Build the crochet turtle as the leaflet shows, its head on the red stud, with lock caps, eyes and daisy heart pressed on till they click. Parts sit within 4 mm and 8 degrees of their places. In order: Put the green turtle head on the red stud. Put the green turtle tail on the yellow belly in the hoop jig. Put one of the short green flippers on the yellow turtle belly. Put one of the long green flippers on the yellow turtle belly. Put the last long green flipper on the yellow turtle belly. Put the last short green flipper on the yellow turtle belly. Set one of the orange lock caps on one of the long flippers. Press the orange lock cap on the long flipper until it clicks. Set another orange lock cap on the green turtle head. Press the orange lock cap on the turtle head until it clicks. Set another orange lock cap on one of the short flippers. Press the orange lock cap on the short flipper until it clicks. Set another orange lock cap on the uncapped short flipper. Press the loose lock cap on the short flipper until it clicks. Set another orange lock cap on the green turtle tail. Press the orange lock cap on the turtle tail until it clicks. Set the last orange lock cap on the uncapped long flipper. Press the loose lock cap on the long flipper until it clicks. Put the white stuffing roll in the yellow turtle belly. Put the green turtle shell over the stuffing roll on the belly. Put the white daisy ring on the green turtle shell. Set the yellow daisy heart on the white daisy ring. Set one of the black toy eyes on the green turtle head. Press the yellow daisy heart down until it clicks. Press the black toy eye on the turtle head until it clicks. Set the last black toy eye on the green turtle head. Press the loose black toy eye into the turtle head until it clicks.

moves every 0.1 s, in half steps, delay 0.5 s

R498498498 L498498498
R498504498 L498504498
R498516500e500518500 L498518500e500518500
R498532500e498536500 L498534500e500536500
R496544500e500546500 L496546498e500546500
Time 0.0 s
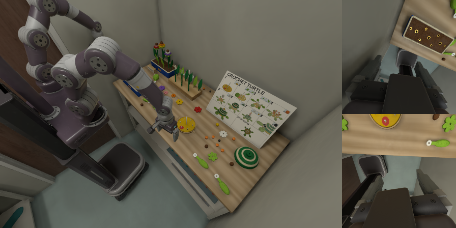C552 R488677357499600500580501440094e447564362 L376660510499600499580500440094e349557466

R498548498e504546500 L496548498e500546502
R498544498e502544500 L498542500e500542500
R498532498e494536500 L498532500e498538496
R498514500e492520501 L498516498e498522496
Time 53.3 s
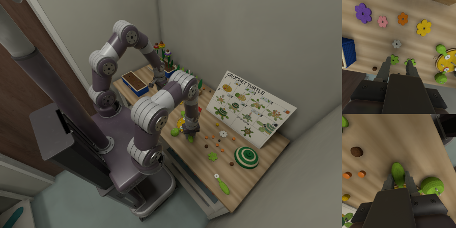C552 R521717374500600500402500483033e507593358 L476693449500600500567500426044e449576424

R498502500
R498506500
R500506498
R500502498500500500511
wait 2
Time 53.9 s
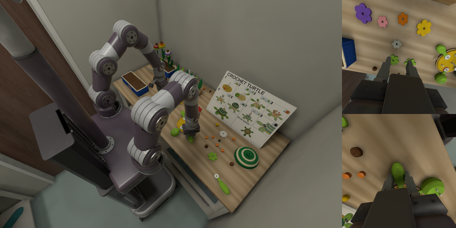C552 R521718374500600500402500483033e507593358 L477693449500600500567500426044e449576424

hold
hold
hold
R500488498500500498504
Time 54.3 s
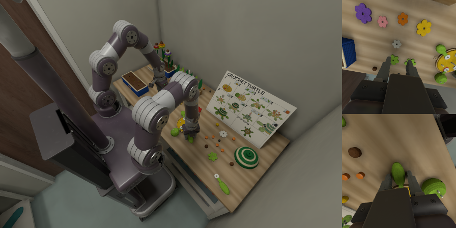C552 R521719374500600500402500483044e508595359 L476693449500600500567500426044e449576424

R501474494
R510470477500498500500
R520472454
R532478431500496500500
R539482416500492500500
R543486410498490500500
R545488408498488500500
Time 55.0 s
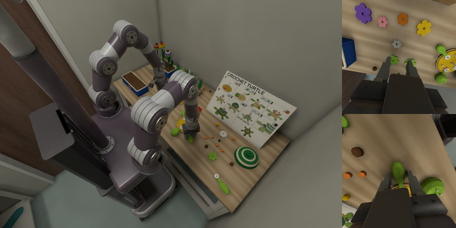C552 R522716374501600500402501482048e507592358 L477693449500600500567500426044e449576424

R545490408498486498500
R542492406498486498500
R543494408498486498500
R545494408498486500500
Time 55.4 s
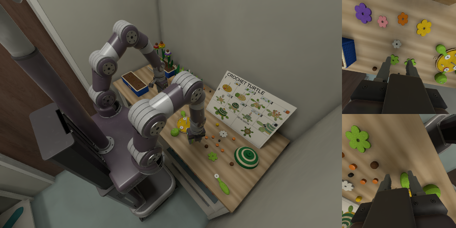C552 R529711359500600501402500478048e513587344 L477693449500600500567500426044e449576424

R545494408498488500500
R543494408498488498500
R541494412496488498500
R538496421496490498500
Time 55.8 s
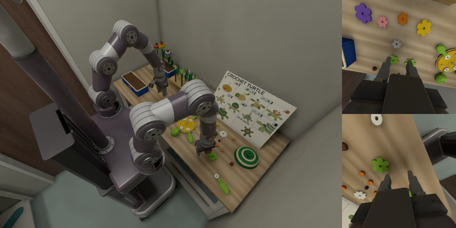C552 R538710342500600501405500470048e517586334 L477693449500600500567500426044e449576424

R531496433498492500500
R526496446498494500500
R519498458
R512498471498498498500
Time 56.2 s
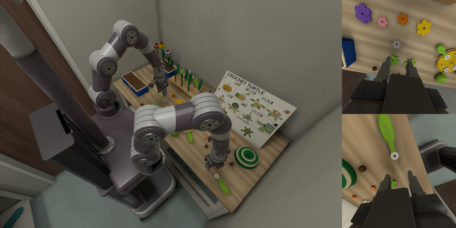C552 R549708321500600501409501459048e523586318 L477693449500600500567500426044e449576424

R505498484
R503498492
hold
hold
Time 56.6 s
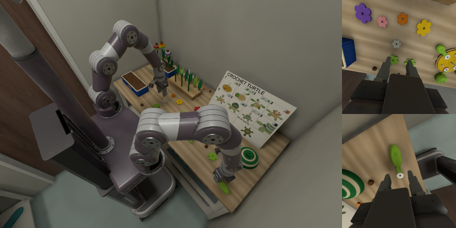C552 R555708309499600501411500455048e524588312 L477693448500600500567500426044e449576424

hold
hold
hold
hold
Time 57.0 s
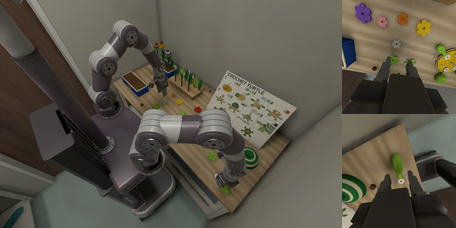C552 R557708305500600500411500454048e525588309 L477693448500600500567500426044e449576424

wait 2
R496496500
hold
R498498500
hold
R498500500
R501510494
R503522488
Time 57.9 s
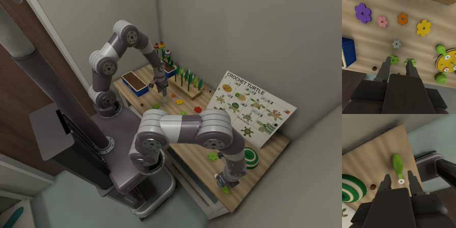C552 R557708305500600500411500454048e525588309 L477693449500600500567500426044e449576424

R503532488
R503536490
R501532494
R500524498
R498514500
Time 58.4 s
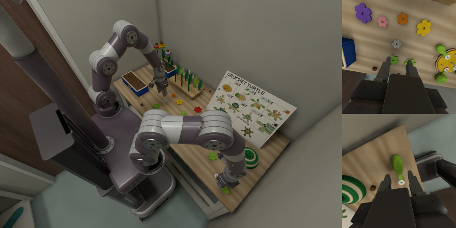C552 R558711303500600500411500454048e527590308 L477693449500600500567500426044e449576424

R498508500
hold
R498500500
R498500500500500500460
